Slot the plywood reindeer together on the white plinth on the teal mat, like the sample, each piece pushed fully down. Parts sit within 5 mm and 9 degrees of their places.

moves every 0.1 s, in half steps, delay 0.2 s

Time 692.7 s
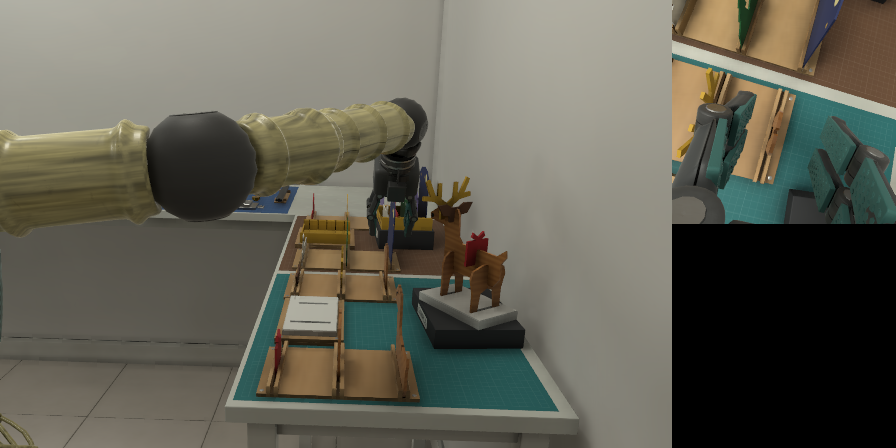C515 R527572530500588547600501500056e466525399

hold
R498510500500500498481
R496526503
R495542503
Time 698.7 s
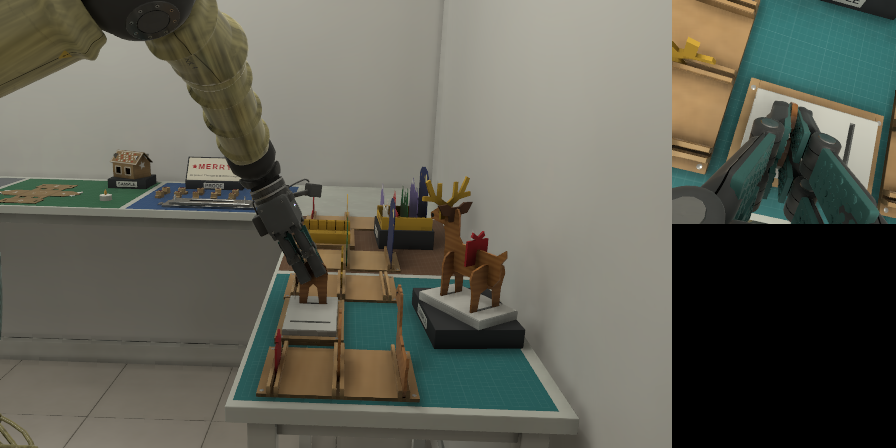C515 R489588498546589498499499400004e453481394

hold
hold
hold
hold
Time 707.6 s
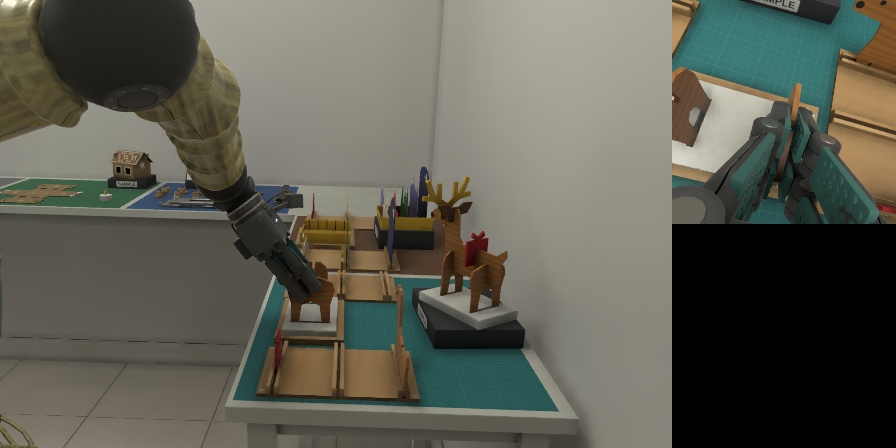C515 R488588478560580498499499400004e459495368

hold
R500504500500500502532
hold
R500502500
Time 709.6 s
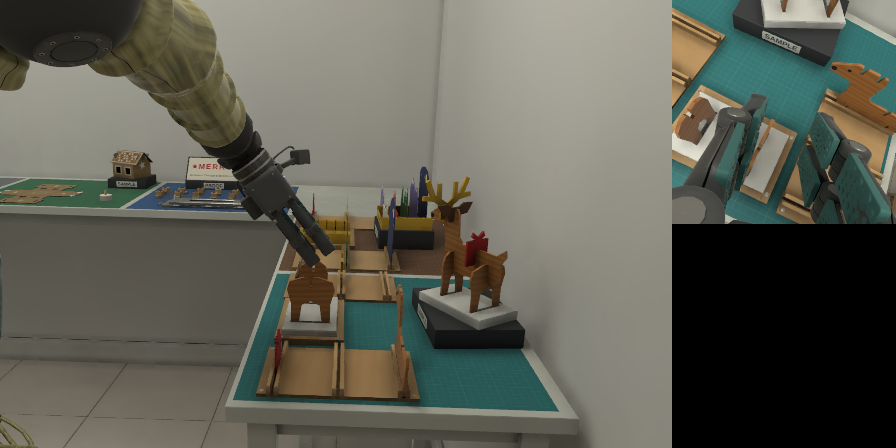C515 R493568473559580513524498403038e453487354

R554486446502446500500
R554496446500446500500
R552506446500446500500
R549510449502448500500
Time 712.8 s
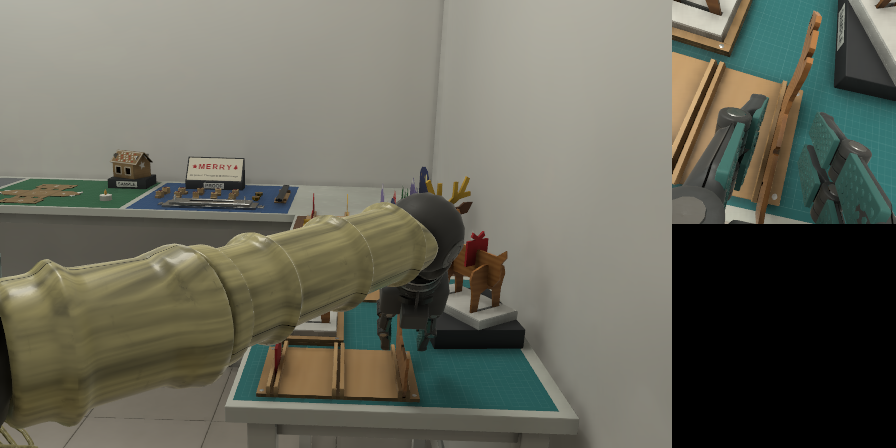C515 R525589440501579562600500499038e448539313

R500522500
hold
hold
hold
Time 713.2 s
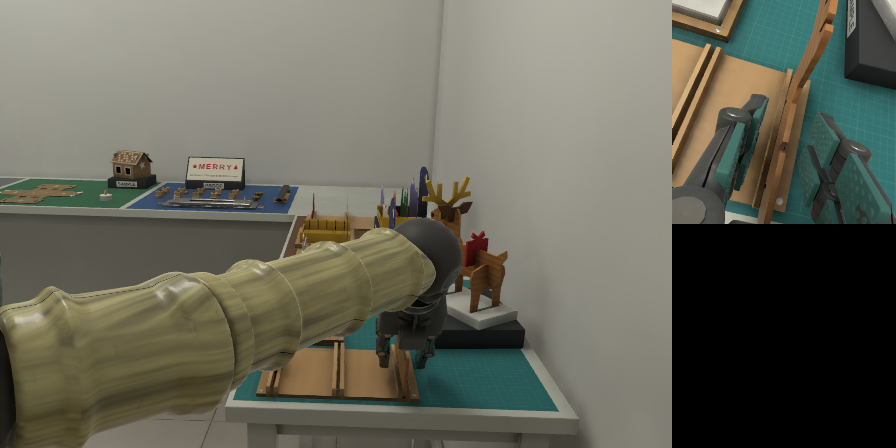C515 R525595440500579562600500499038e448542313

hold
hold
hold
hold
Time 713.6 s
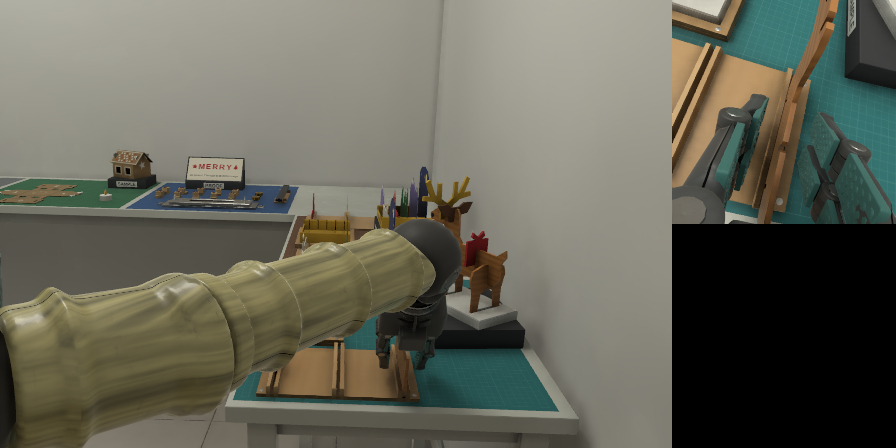C515 R525595440501579562600500499038e448542313

hold
hold
hold
hold
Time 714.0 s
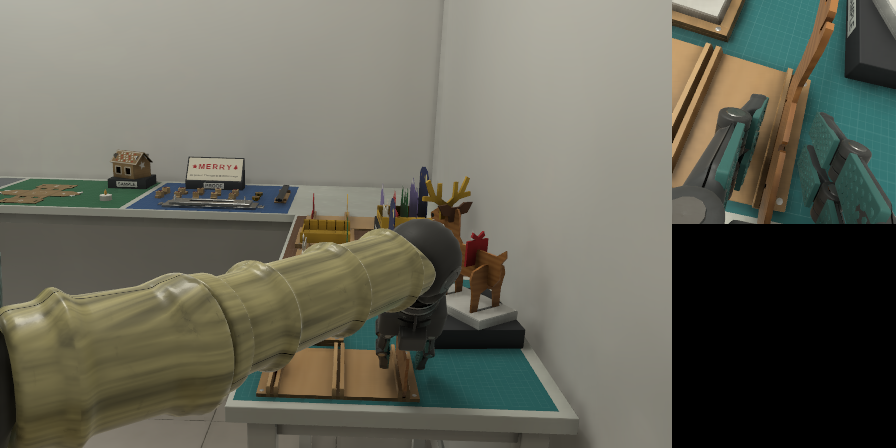C515 R525595440501579562600500499038e448542313

R500500502500500500462
hold
hold
hold
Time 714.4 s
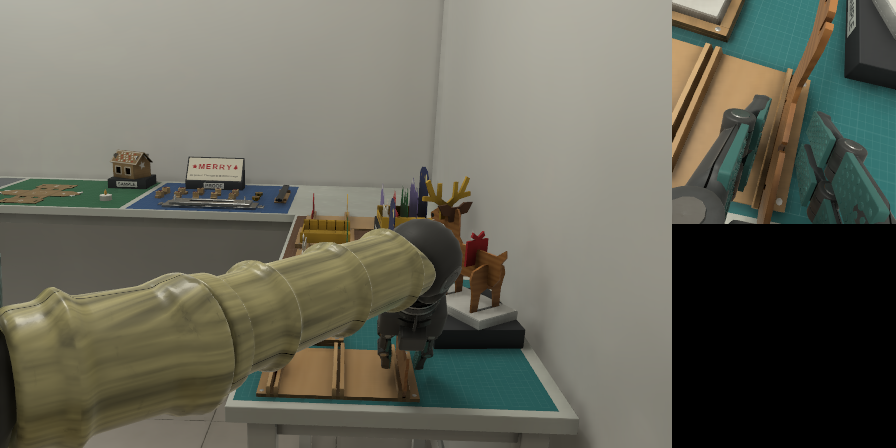C515 R525595440501579562600500499024e448542313

R500500500
hold
hold
hold
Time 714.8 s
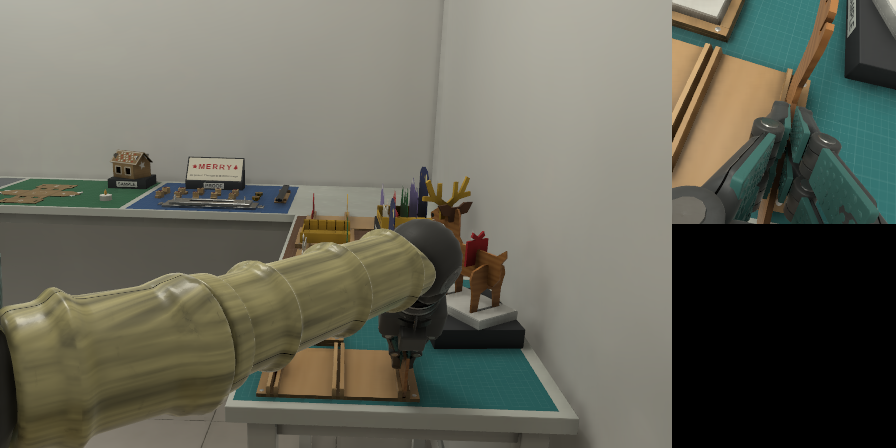C515 R525595440500579562600500499003e448542313

hold
hold
hold
hold
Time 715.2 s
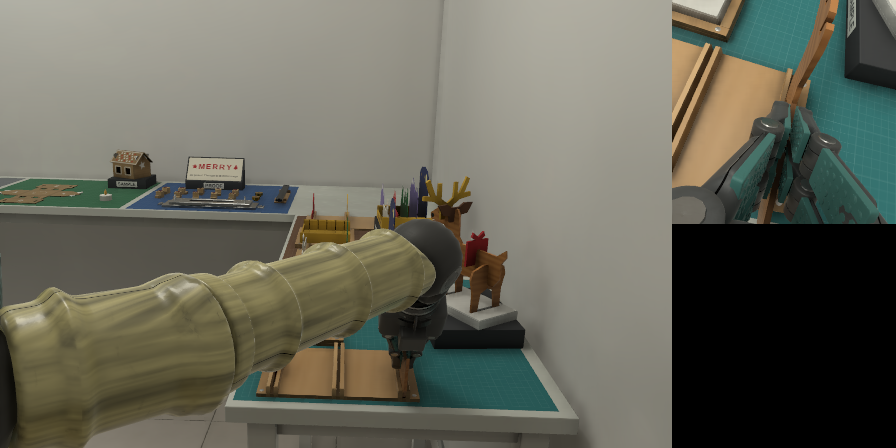C515 R525595440500579562600500499004e448542313

hold
hold
hold
hold
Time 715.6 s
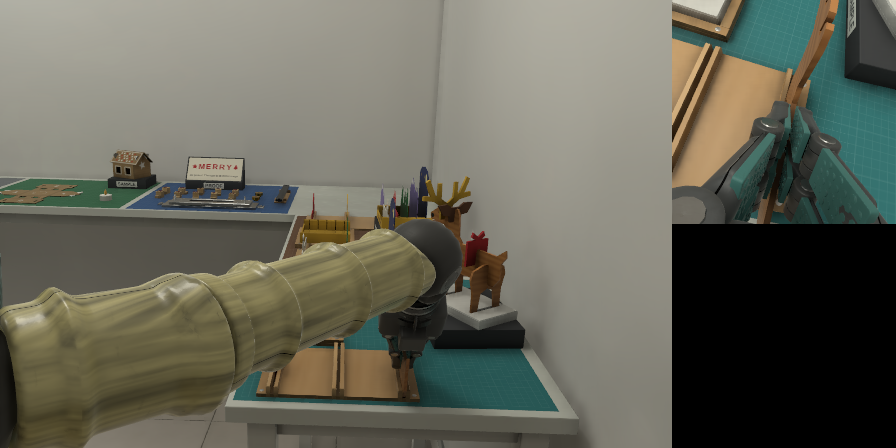C515 R525595440500579562600500499004e448542313

hold
hold
hold
R500474500
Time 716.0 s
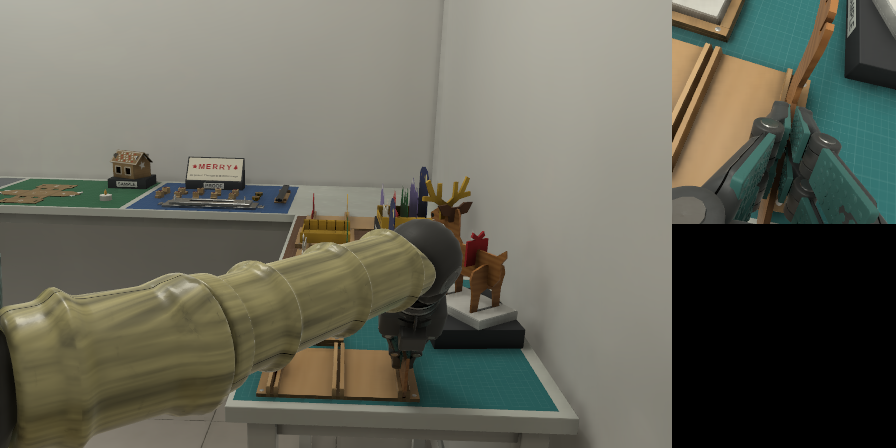C515 R525595440500579562600500499004e448542313

R495448505
R477430529
R459426558
R446430576
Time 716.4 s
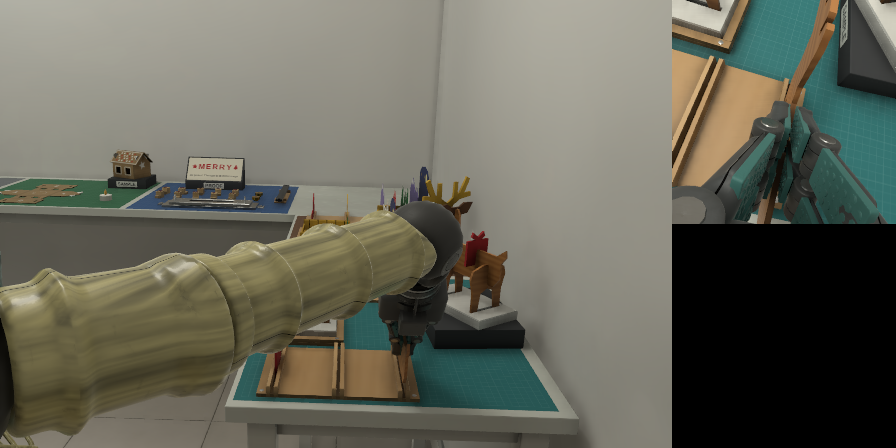C515 R523587443501579562600500499004e448537313

R439438582
R436444585500498500500
R434448587
R433454591
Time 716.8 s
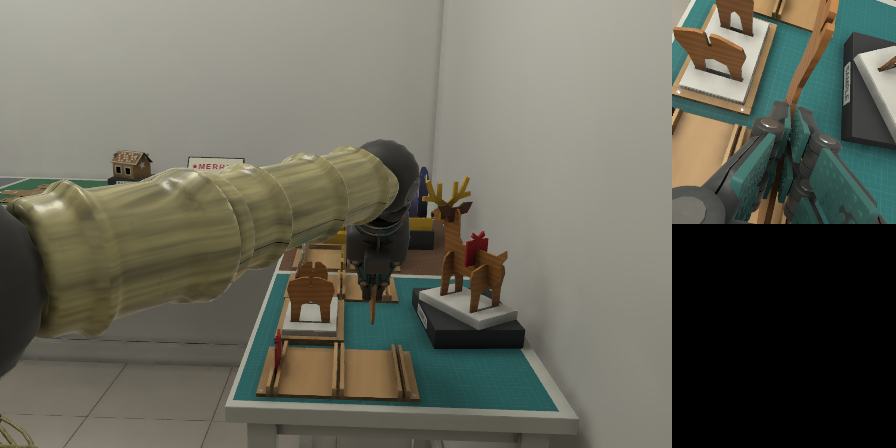C515 R511573459501579561600499499004e451527320

R435462591
R436476587
R441490580
R457510558
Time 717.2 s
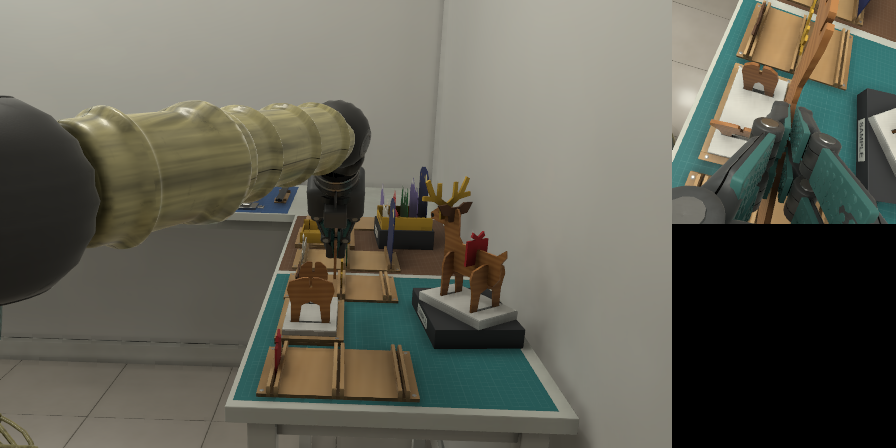C515 R499566476501579561600499500004e454519327

R478524531
R492522510
R498508502
hold
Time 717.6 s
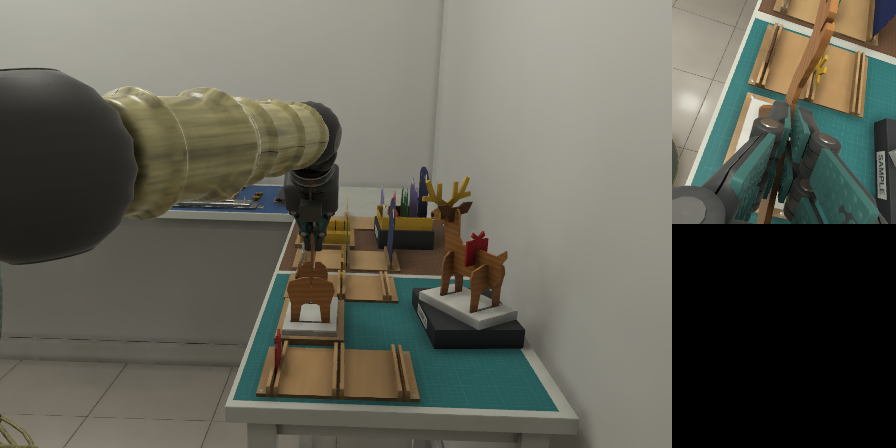C515 R491568486500579561600500500004e457516336

hold
hold
hold
hold
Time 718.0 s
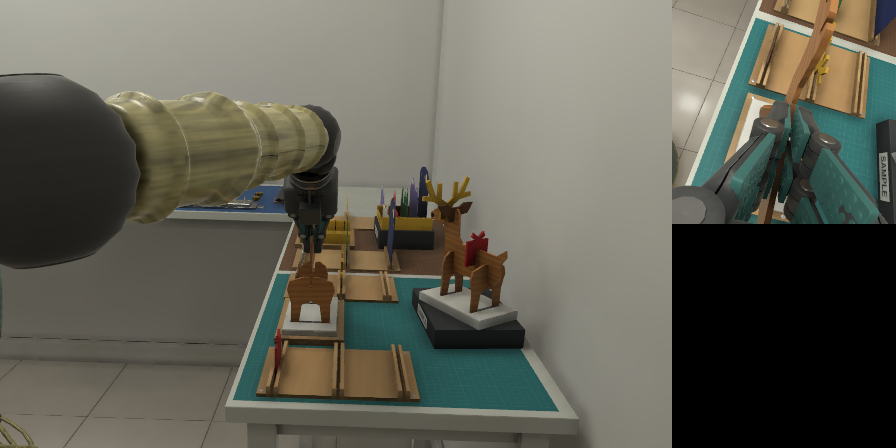C515 R491569487500579561600500500004e457517336

hold
hold
hold
hold
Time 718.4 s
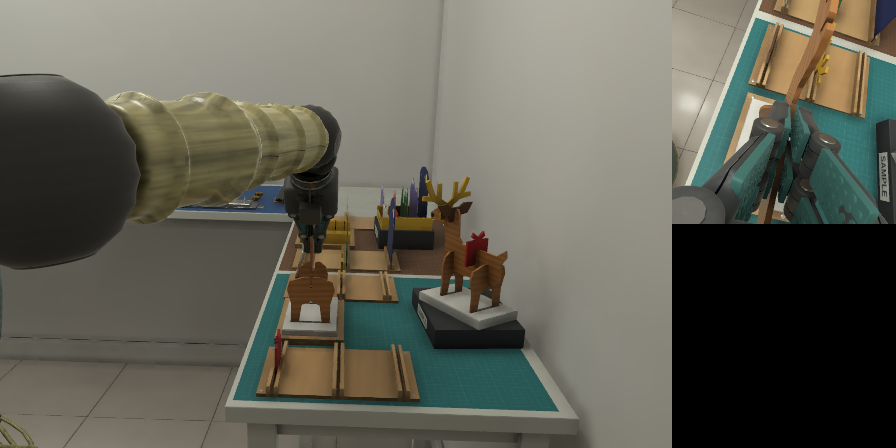C515 R491569487500579561600500500004e457517336

hold
hold
hold
R498502500
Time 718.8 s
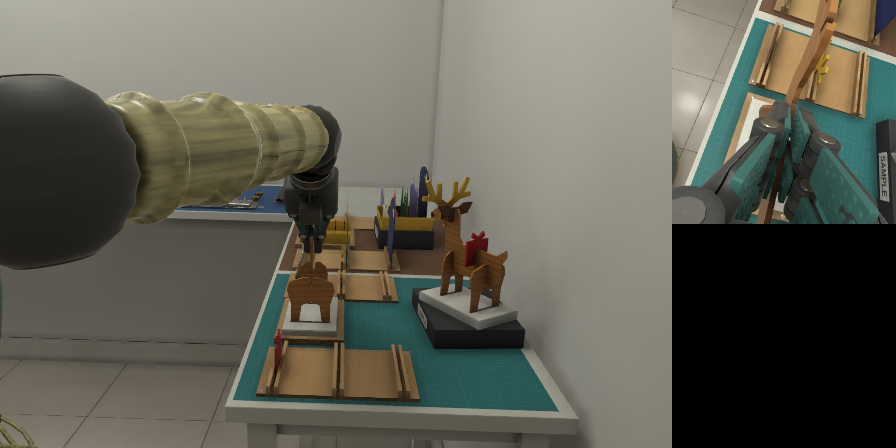C515 R491569487500579561600500500004e457517336

R498506500
R498510500
R498512502
R498512502
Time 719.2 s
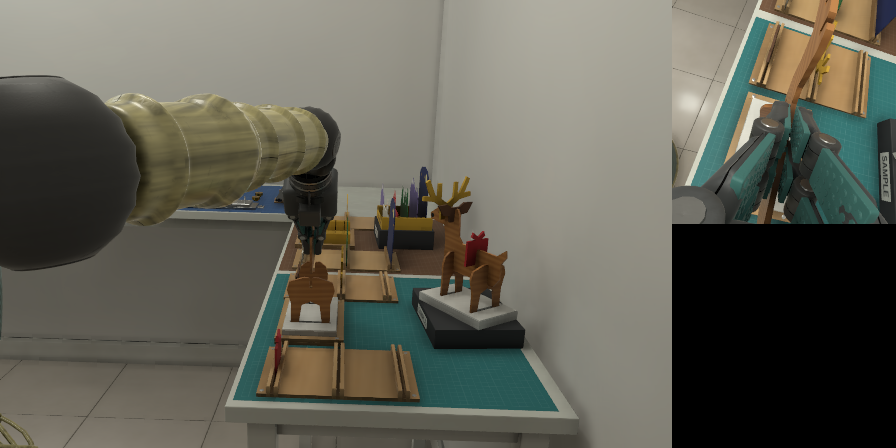C515 R490570487500579561600500500004e457517336

R500510500
R500510500
R500510500
R500512500
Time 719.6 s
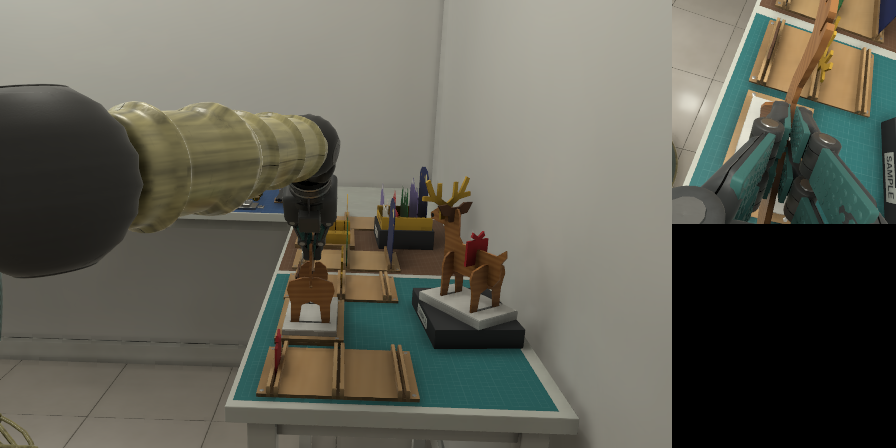C515 R490572487500579561600500500004e457518336

R500512500
R498512500
R498512500
R500512500
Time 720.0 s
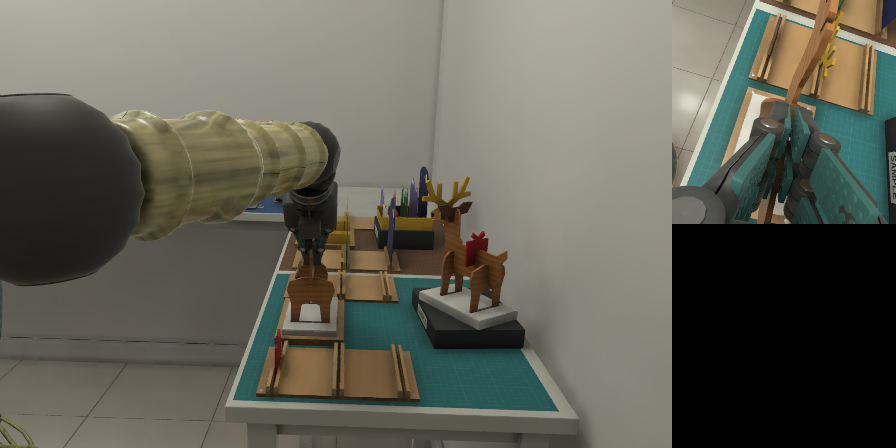C515 R490574487500579561600500500004e458519336

R500512500
R500512500
R500510502
R500510502
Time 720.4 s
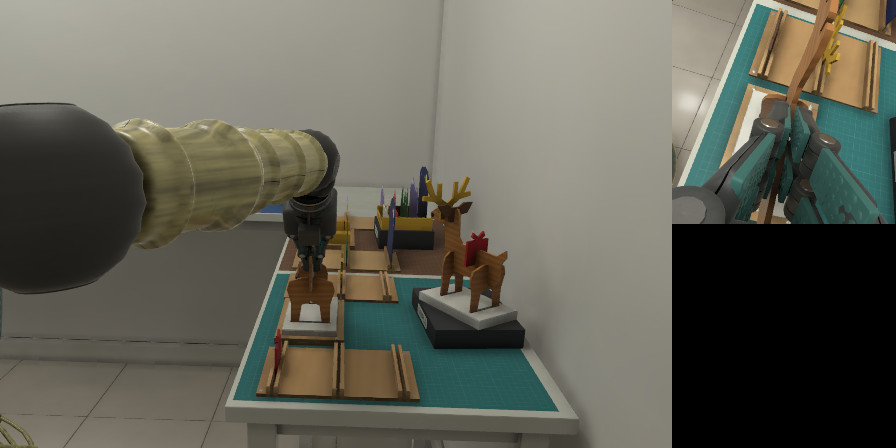C515 R490577487500579561600500500004e458520336

R500510500
R498510500
R498510500
R500510500
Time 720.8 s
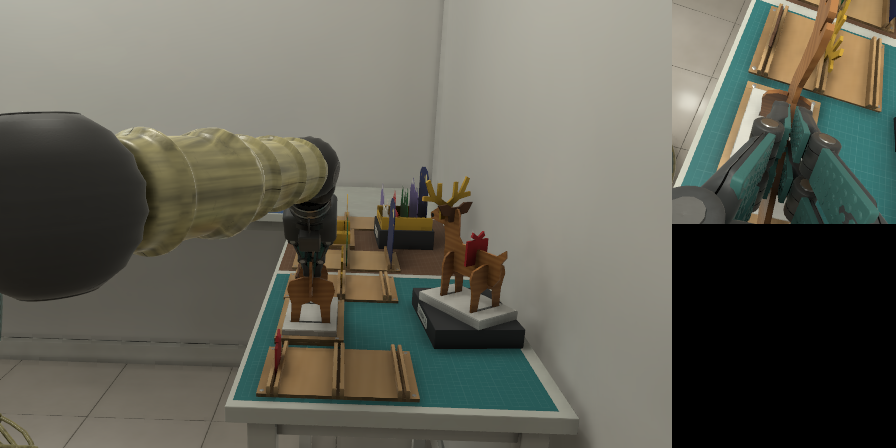C515 R490580487500579561600500500004e458522336

R500508500
hold
hold
hold
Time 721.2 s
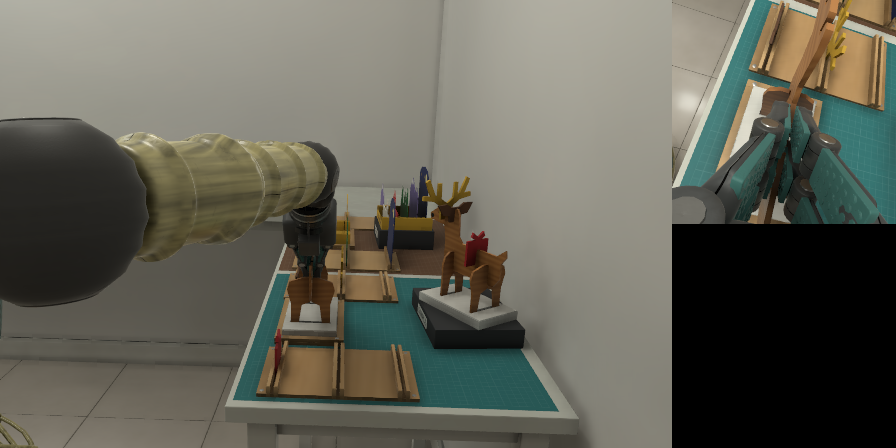C515 R490581487500579561600500500004e458523336

R500502500500502500532
hold
R500498502500500500500
hold
hold
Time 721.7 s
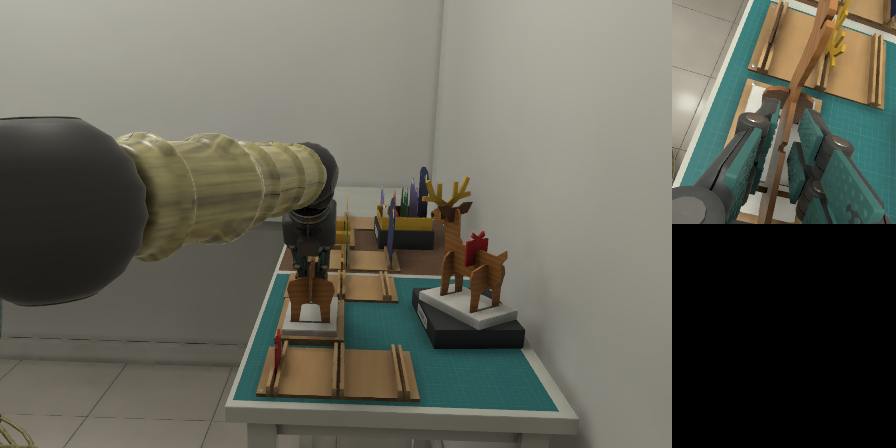C515 R490581487501579561600500499031e458522336

hold
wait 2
R500476500
R499450496
R493430477
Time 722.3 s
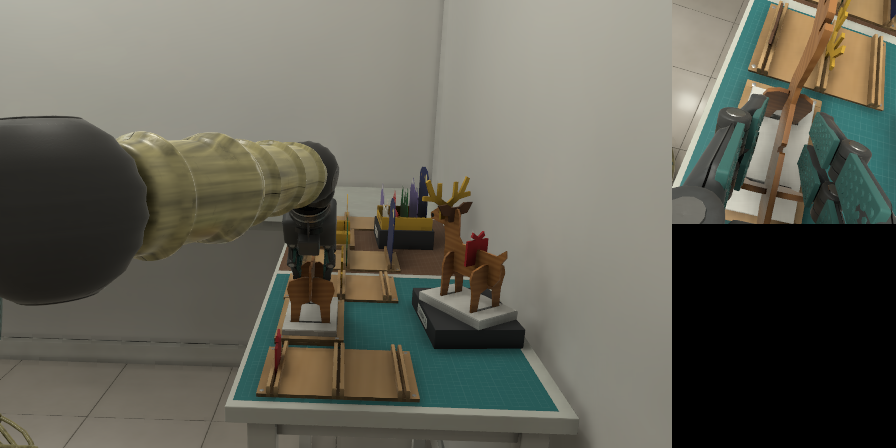C515 R490580487501579561600500499038e458522336

R486426454498500500500
R482442424
R478466404498500500500
R476494393
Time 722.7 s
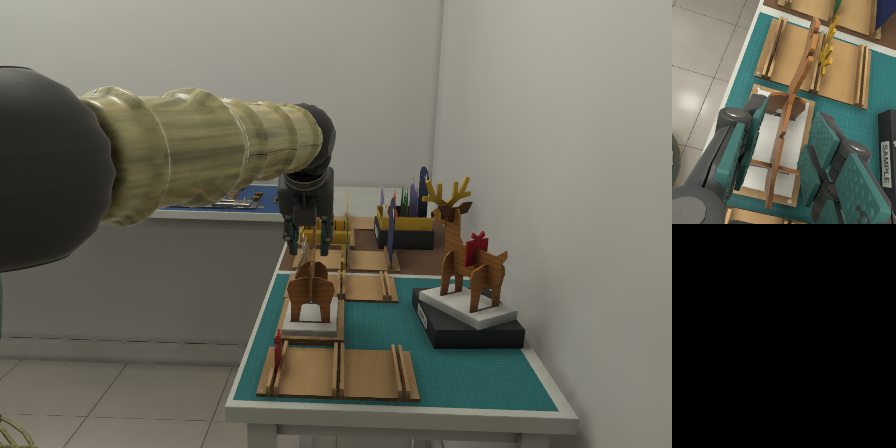C515 R489566480501579561600499499038e455516331

R475514391498498500500
R475538397496498501500
R477556407
R483572428496500503500
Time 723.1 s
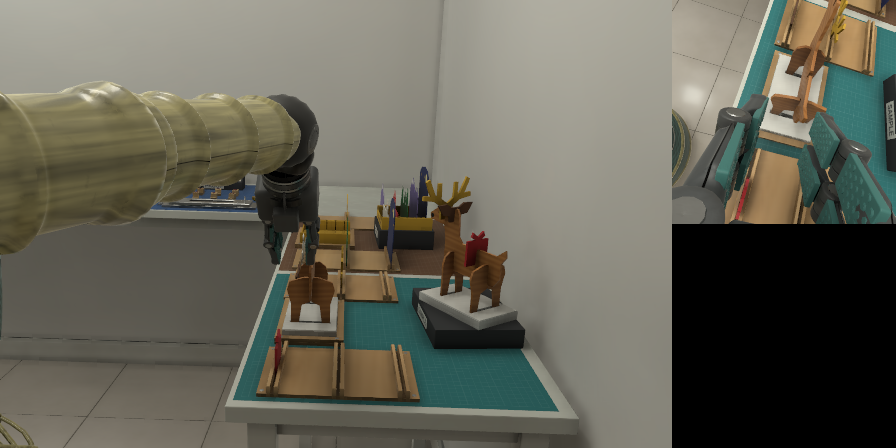C515 R484566457501580560600499499038e444515312

R487580449e475546460
R494570473e490544482
R498550488e496528491
R498526498
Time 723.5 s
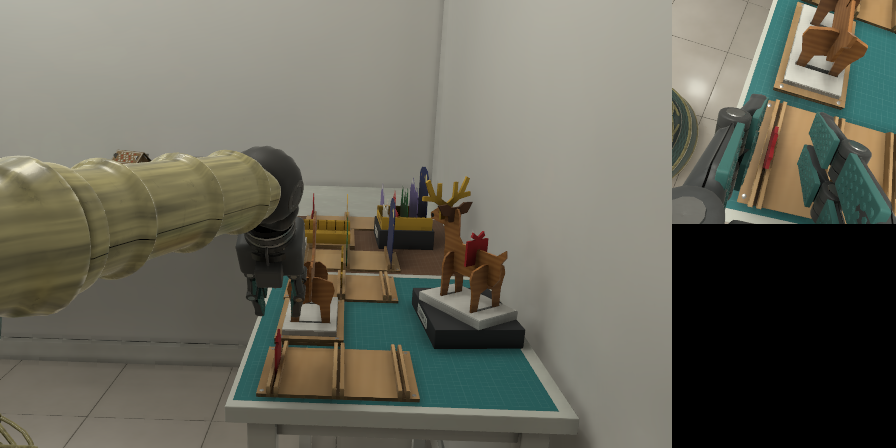C515 R480581443500581559600500499038e436523299

hold
hold
hold
R500516500
R500532502
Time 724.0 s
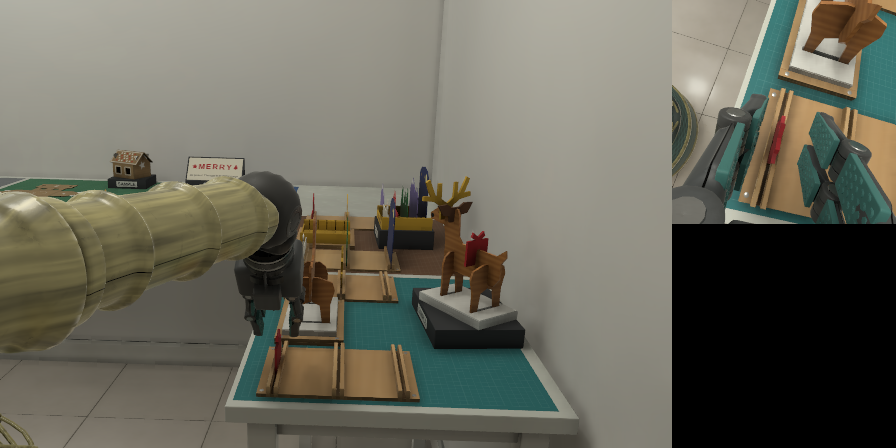C515 R480586443500581559600500499038e436527298

R500540502498498500500
R500538500
R498532500
R500524500
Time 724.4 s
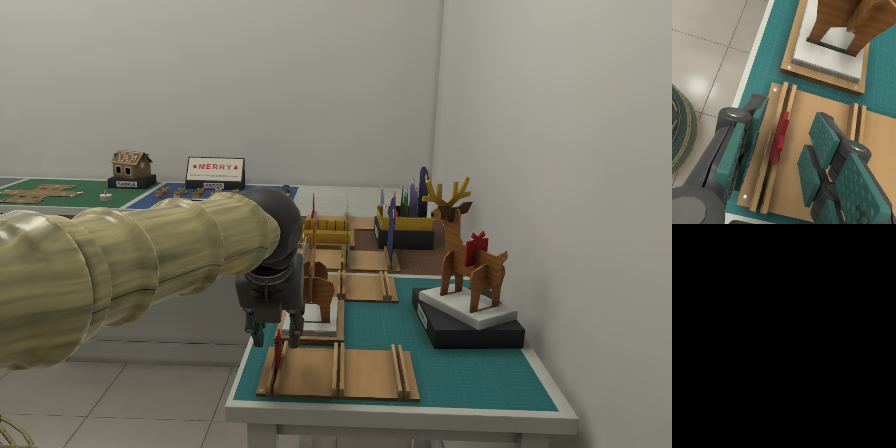C515 R480591443500581558600500500038e436529298

R500512500
hold
hold
hold
